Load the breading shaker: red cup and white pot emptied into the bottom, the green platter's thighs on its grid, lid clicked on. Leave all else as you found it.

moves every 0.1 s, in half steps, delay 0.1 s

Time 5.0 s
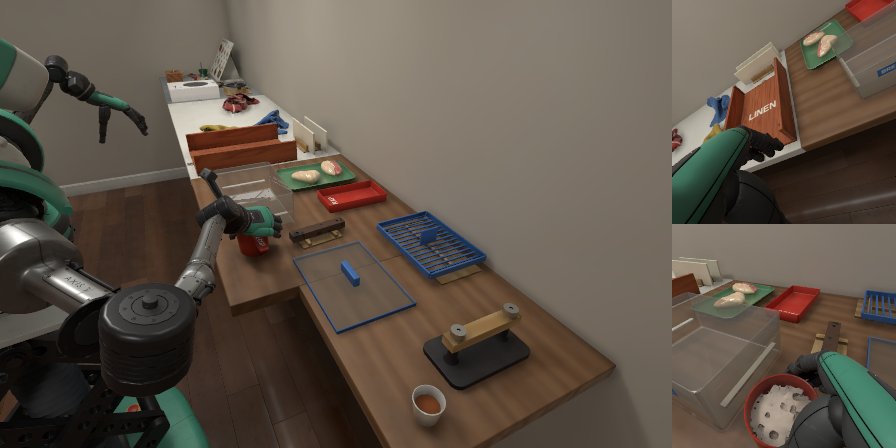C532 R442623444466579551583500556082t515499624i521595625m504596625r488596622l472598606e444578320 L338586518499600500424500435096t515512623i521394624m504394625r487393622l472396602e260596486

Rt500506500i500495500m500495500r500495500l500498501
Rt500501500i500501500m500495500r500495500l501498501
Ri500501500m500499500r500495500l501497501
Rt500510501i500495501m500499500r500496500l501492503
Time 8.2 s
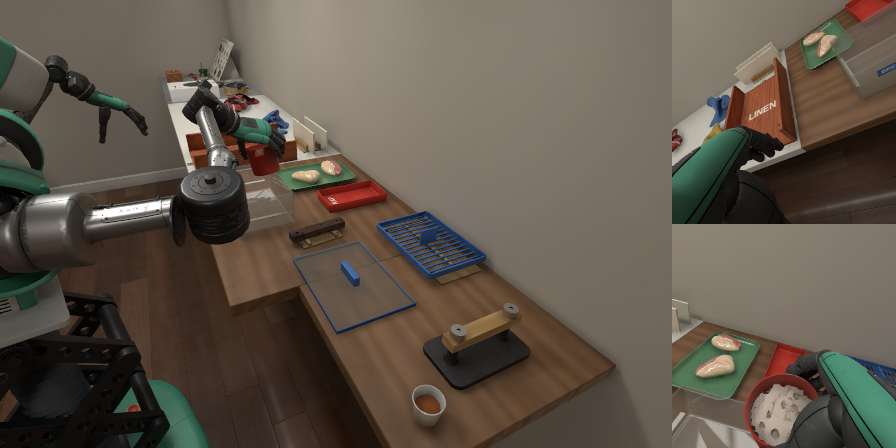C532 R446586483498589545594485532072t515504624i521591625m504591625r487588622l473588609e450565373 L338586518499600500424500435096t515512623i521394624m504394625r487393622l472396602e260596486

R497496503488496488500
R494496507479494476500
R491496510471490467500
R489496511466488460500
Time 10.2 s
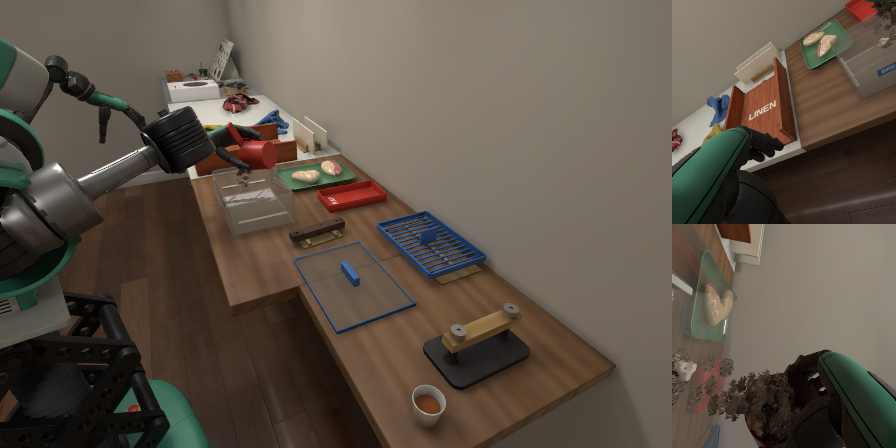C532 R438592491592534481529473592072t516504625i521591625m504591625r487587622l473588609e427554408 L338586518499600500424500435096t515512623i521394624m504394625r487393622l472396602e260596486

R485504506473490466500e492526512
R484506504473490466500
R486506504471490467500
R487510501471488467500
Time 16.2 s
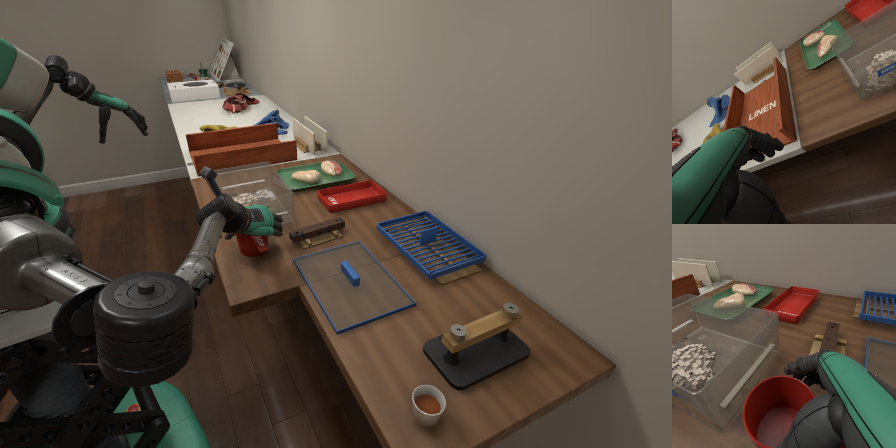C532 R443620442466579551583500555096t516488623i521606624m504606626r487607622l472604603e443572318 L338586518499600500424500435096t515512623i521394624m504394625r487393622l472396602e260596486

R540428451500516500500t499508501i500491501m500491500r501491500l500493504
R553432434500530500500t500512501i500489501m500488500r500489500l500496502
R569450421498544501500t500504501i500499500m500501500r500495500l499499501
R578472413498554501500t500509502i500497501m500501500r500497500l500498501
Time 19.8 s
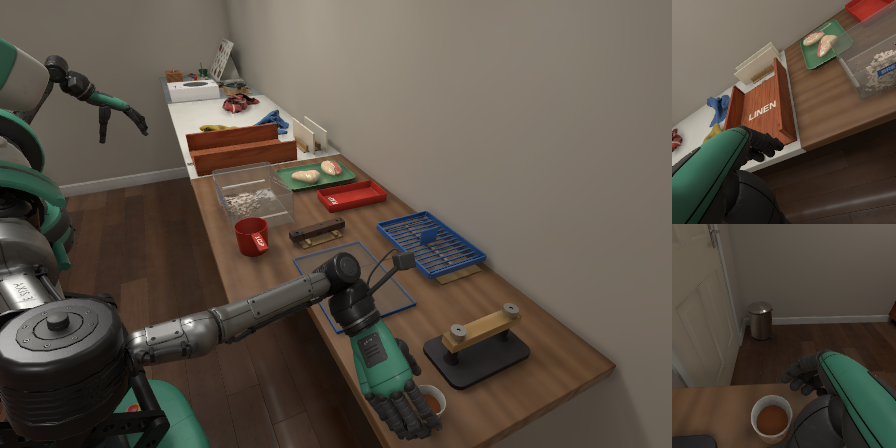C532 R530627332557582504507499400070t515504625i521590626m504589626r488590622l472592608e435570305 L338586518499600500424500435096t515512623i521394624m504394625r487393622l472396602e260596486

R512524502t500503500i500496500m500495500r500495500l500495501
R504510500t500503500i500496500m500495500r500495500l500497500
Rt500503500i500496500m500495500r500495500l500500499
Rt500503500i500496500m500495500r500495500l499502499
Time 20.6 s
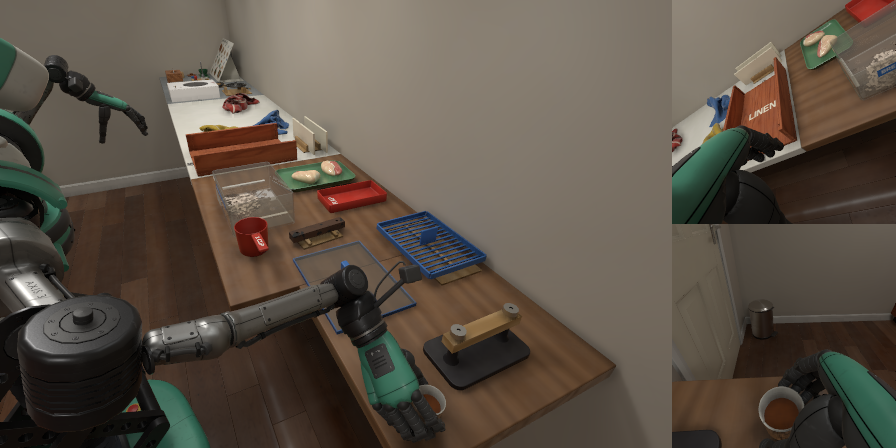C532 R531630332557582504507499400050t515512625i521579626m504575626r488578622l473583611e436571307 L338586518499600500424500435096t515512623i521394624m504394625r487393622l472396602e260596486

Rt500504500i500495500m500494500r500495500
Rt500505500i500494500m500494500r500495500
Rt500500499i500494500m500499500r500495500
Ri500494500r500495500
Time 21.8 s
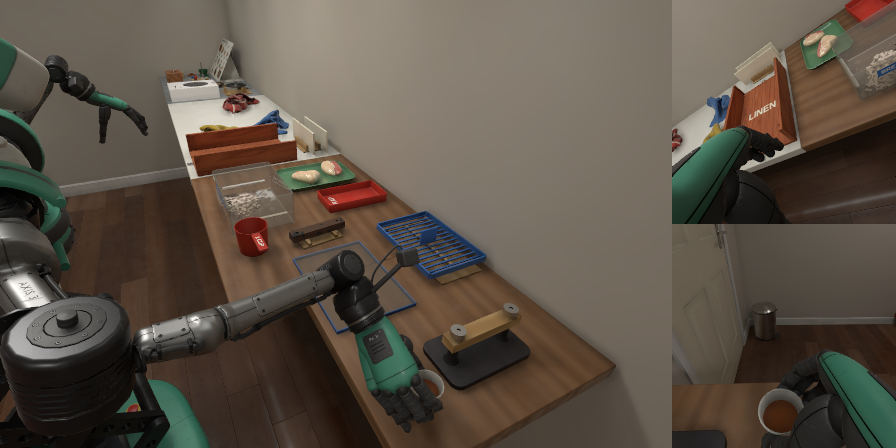C532 R529620336556582506513499401039t515516624i522570626m504570625r488563622l472590609e434569304 L338586518499600500424500435096t515512623i521394624m504394625r487393622l472396602e260596486

R458422574496468500500
R452426583494466500500
R450438588494466500500
R446456594494464500500
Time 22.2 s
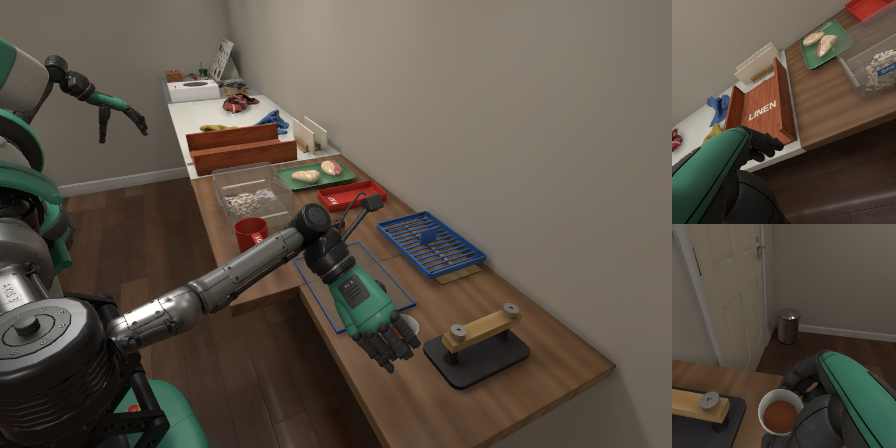C532 R519605353554583516535495407039t515516624i521570625m503570625r488563622l472590609e432567302 L338586518499600500424500435096t515512623i521394624m504394625r487393622l472396602e260596486

R444476599496464500500
R442490605496464500500
R441498607494466500500
R441500607494466502500
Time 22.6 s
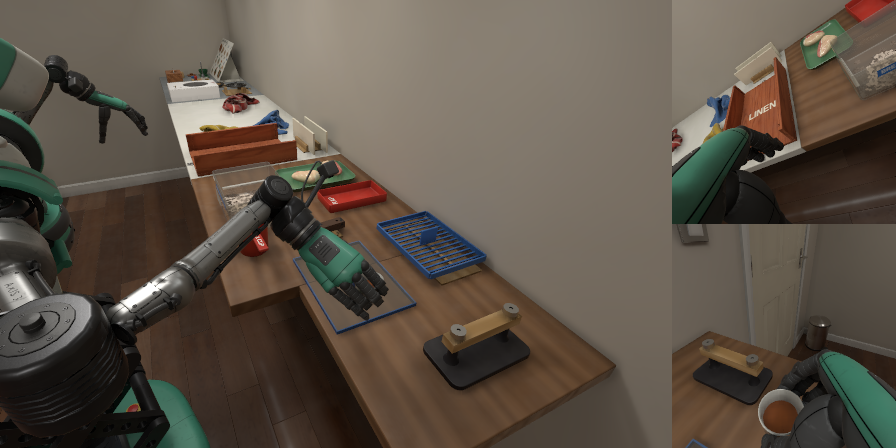C532 R507602374549583525557491418039t515516624i521570625m503570625r488563622l472590609e434567305 L338586518499600500424500435096t515512623i521394624m504394625r487393622l472396602e260596486

R439502608494464502500
R439500608496464500500
R438500606496464500500e530500541
R441498607496464500500e533500551
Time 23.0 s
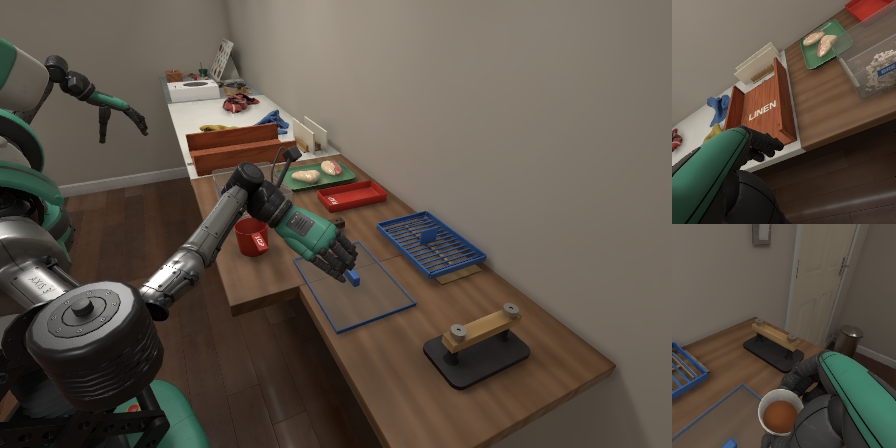C532 R495602396542585533575488435039t515516624i521570625m503570625r488563622l472590609e440569312 L338586518499600500424500435096t515512623i521394624m504394625r487393622l472396602e260596486

R441498607494464500500
R439500608494464502500
R441500607494464502500
R440498605496466500500
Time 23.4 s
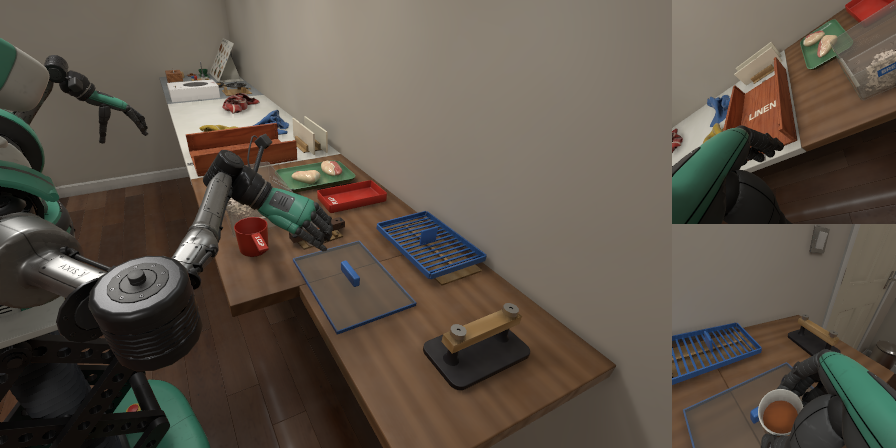C532 R482602418532587539589487456039t515516624i521570625m503570625r488563622l472590609e447570325 L338586518499600500424500435096t515512623i521394624m504394625r487393622l472396602e260596486

R440498605496466500500
R441496607496464500500
R441494607494464500500
R441488607494464500500e513492583
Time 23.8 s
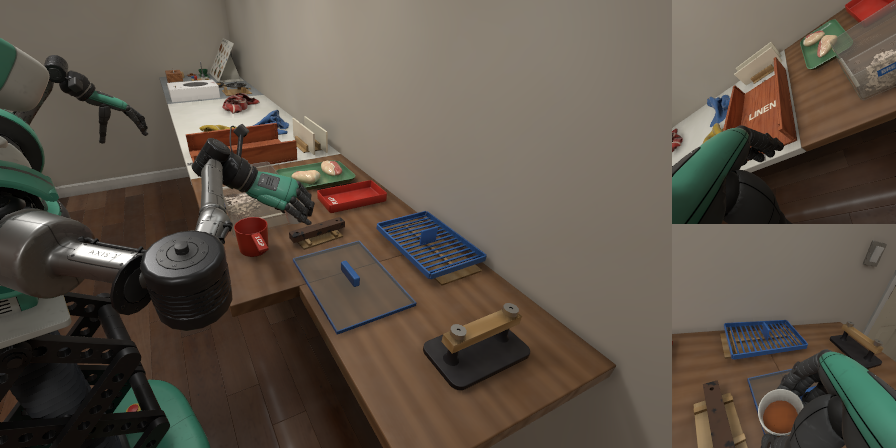C532 R470602439522588542597485480039t515516624i521570625m503570625r488563622l472590609e452572341 L338586518499600500424500435096t515512623i521394624m504394625r487393622l472396602e260596486

R441484607496464500500
R441480607496464500500
R440482605494464502500
R440478605496466502500
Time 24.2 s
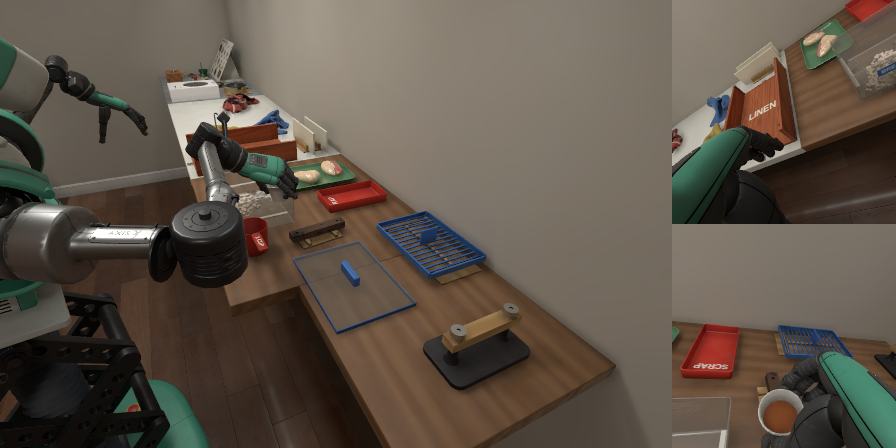C532 R457599461511590542599485505039t515516624i521570625m503570625r488563622l472590609e453569358 L338586518499600500424500435096t515512623i521394624m504394625r487393622l472396602e260596486

R442478605496466500500
R445480601496466500500
R453482585496472500500
R467488560498480501500
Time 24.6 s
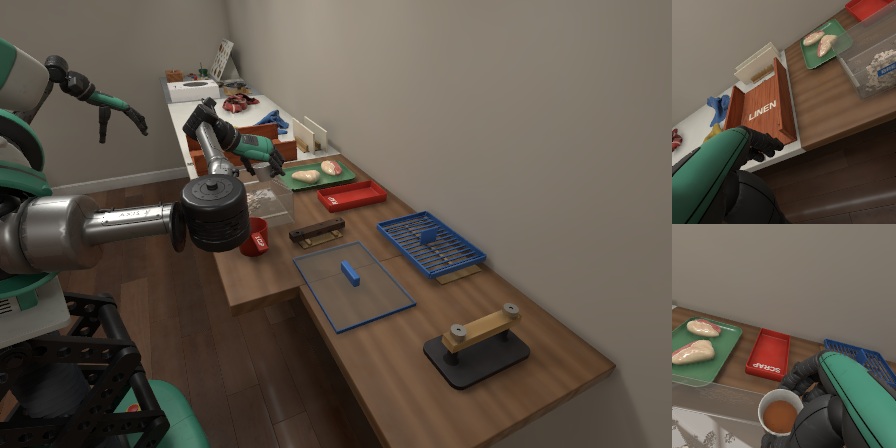C532 R446595481502592540595486528039t515516624i521570625m503570625r488563622l472590609e450567375 L338586518499600500424500435096t515512623i521394624m504394625r487393622l472396602e260596486

R480492535500488500500
hold
R499496503
hold
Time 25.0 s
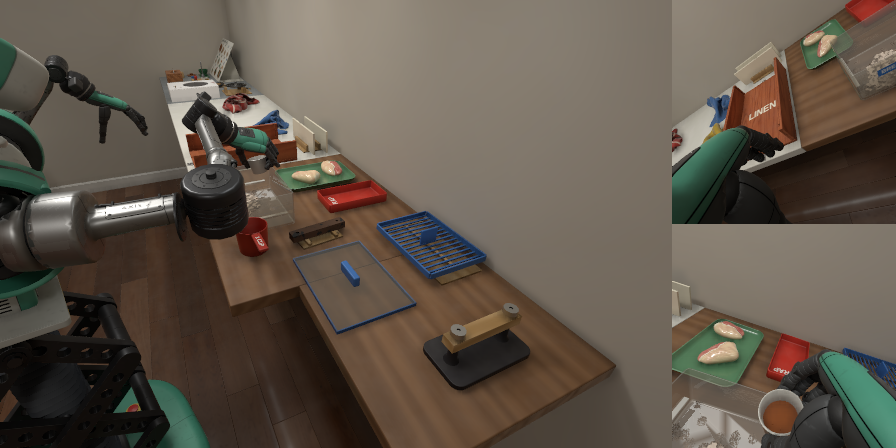C532 R443594486500592539593486533039t515516624i521570625m503570625r488563622l472590609e449567378 L338586518499600500424500435096t515512623i521394624m504394625r487393622l472396602e260596486

hold
hold
R500500500496498495500
R499498503488494488500
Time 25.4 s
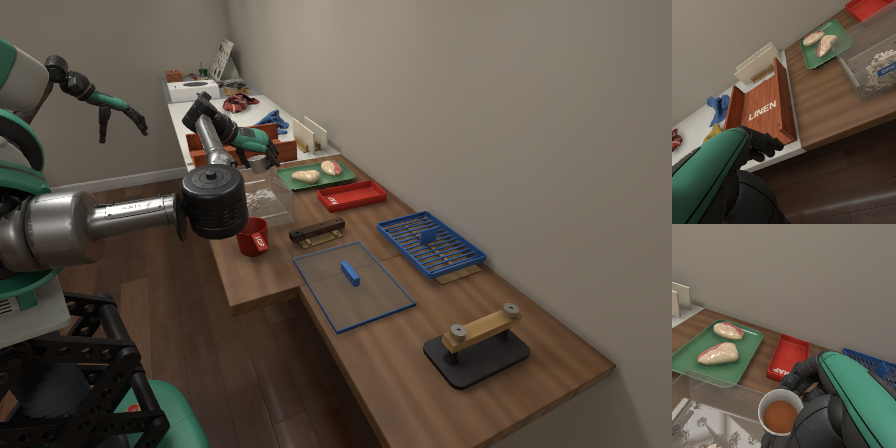C532 R443594486500592539593486533039t515516624i521570625m503570625r488563622l472590609e448566378 L338586518499600500424500435096t515512623i521394624m504394625r487393622l472396602e260596486

R496496506478490474500
R492496508470488465500
R491496510465486458500
R491498510462484455500
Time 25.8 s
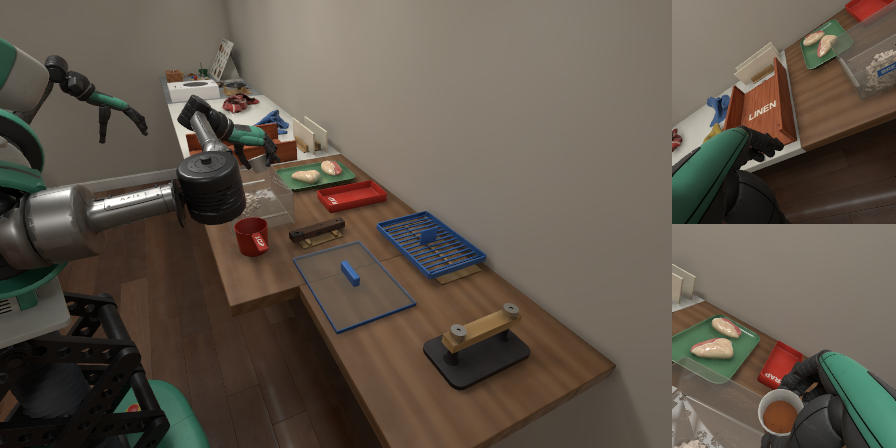C532 R443594487519596522585473545039t515516624i521570625m503570625r488563622l472590609e445561385 L338586518499600500424500435096t515512623i521394624m504394625r487393622l472396602e260596486

R493500509462484455500
R493500509462484455500
R491504510462486457500
R489506511462486457500
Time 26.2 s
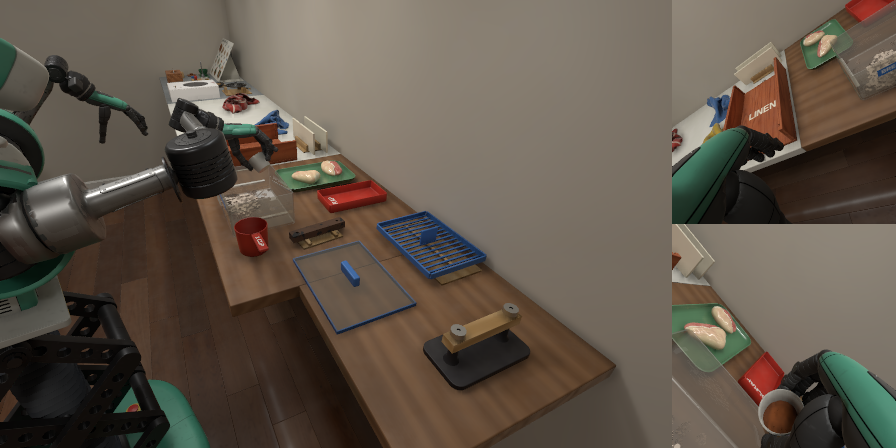C532 R443594488547588500569463562039t515516624i521570625m503570625r488563622l472590609e439554394 L338586518499600500424500435096t515512623i521394624m504394625r487393622l472396602e260596486

R488510512462484457500
R487512510464484456500
R487514510465484458500
R487514510466486460500
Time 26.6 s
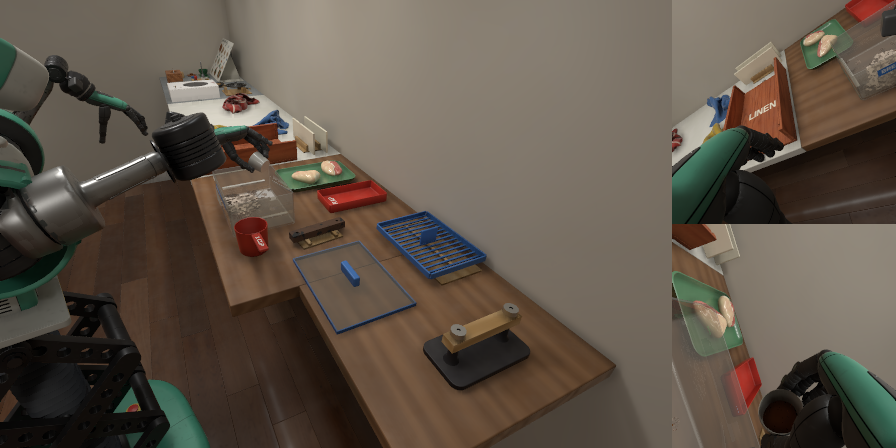C532 R441596489572569487550463578039t515516624i521570625m503570625r488563622l472590609e432551402 L338586518499600500424500435096t515512623i521394624m504394625r487393622l472396602e260596486

R489510509467486462500
R488508507467486464500e480512524
R490506507470488465500e488526518
R489508505470488465500e494538516
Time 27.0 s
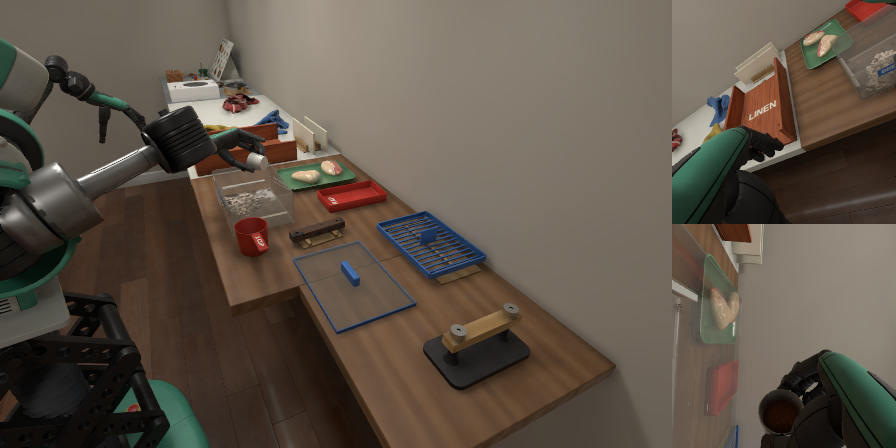C532 R440597491588544481533472590039t515516624i521570625m503570625r488563622l472590609e428553407 L338586518499600500424500435096t515512623i521394624m504394625r487393622l472396602e260596486

R490506507470488465500e496534510
R492506506470488465500e499534507
R492504506470488465500e496520506
R491506504470488465500e489500509
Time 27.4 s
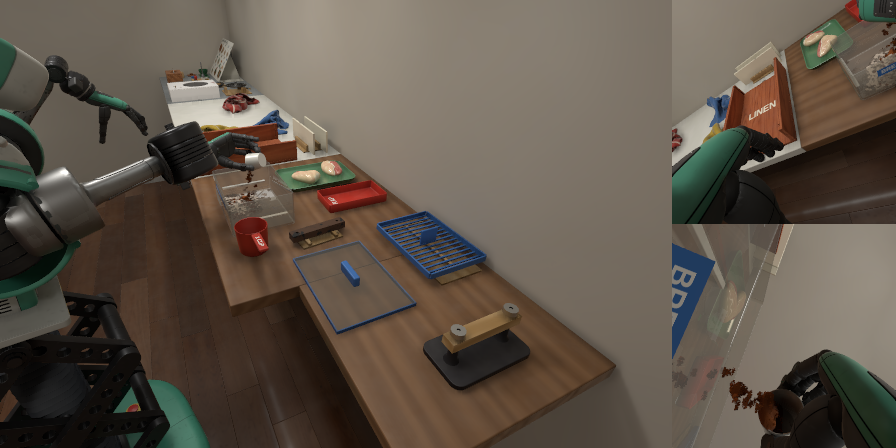C532 R438597492597517483520485597039t515516624i521570625m503570625r488563622l472590609e427559409 L338586518499600500424500435096t515512623i521394624m504394625r487393622l472396602e260596486

R490508502471486467500e482486514
R490506502471488467500e479478513
R490506502471488467500e481478510
R493508503472488470500e481480510
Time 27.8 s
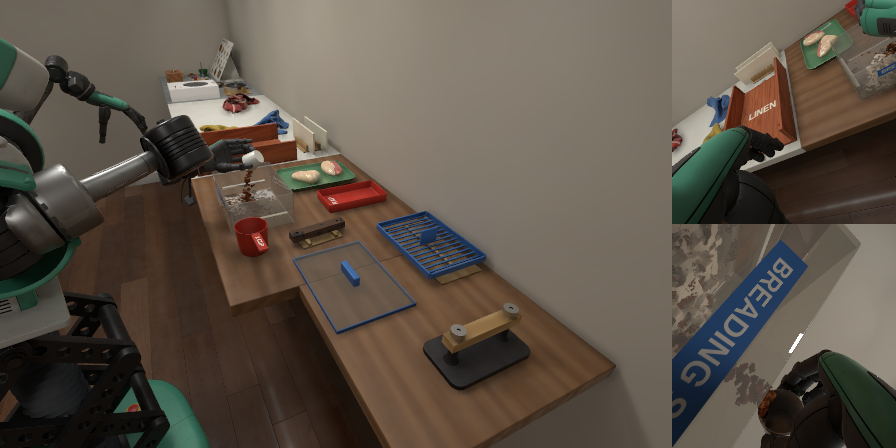C532 R436597493599490491509502600039t515516624i521570625m503570625r488563622l472590609e423555412 L338586518499600500424500435096t515512623i521394624m504394625r487393622l472396602e260596486

R496504502480492478500e485482506
R498502501487496486500
R498500501492498492500
hold
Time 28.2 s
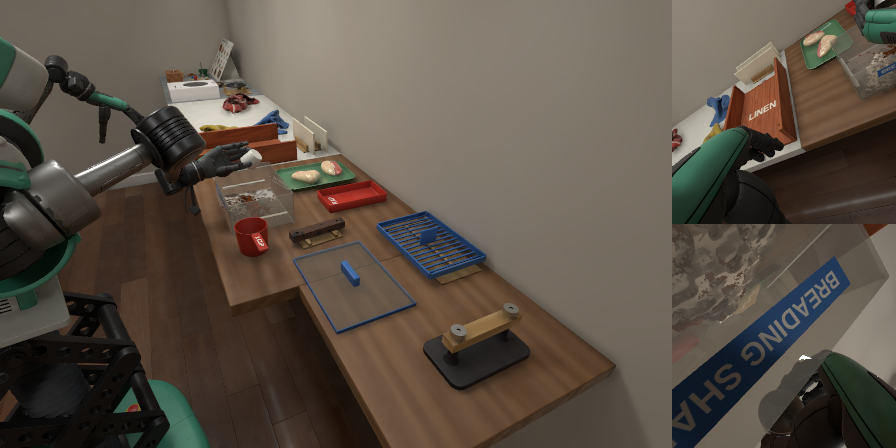C532 R436598494597477497506512599039t515516624i521570625m503570625r488563622l472590609e420553413 L338586518499600500424500435096t515512623i521394624m504394625r487393622l472396602e260596486

hold
hold
hold
hold
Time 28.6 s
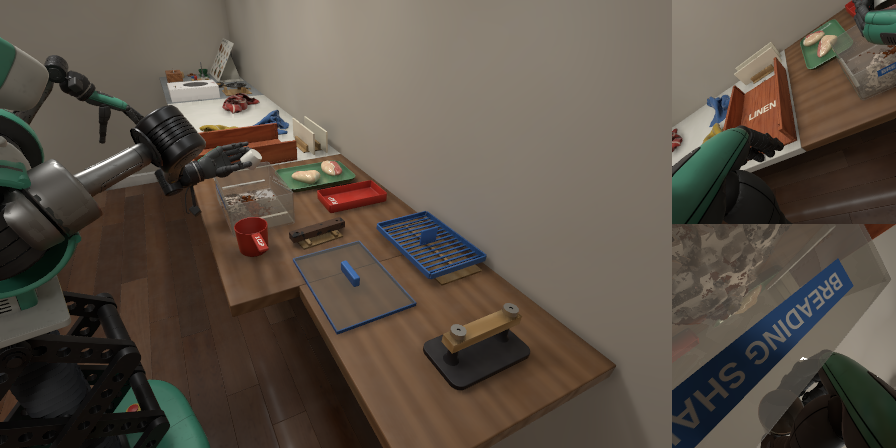C532 R436597494597477497506512599039t515516624i521570625m503570625r488563622l472590609e420553413 L338586518499600500424500435096t515512623i521394624m504394625r487393622l472396602e260596486

R501498497507502506500
R503496497513504516500
R507494497525510529500e519518490
R509490496534514540500e527528487
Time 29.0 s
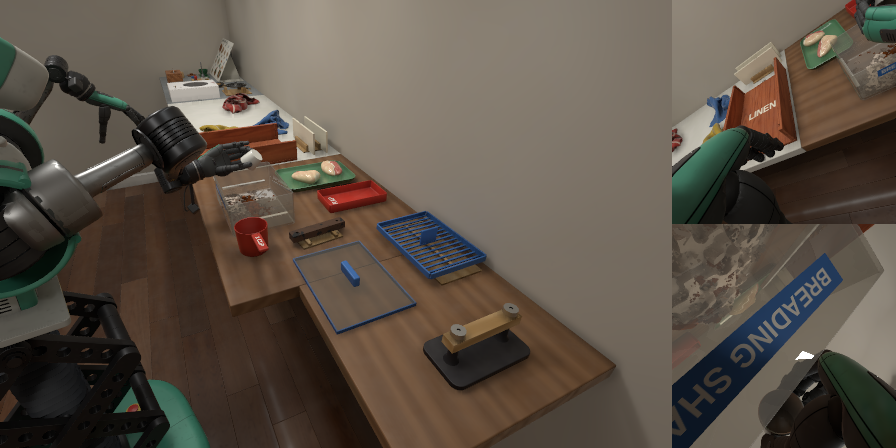C532 R436597493599488492508504600039t515516624i521570625m503570625r488563622l472590609e422554412 L338586518499600500424500435096t515512623i521394624m504394625r487393622l472396602e260596486

R511490495541518546500e530534483
R513488495542518548500e529532481
R516490491543518549500e526522480
R517490489544518549500e520492481
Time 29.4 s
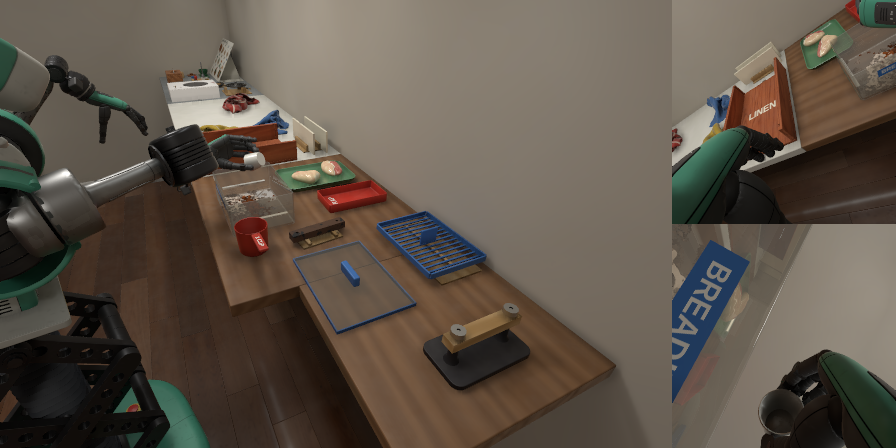C532 R439597492595525482523481595039t515516624i521570625m503570625r488563622l472590609e428560408 L338586518499600500424500435096t515512623i521394624m504394625r487393622l472396602e260596486

R520492481544518549500e521468474
R524494468544518549500e529456462
R541496442543518549500e552460433
R554504417543518549500e575494401
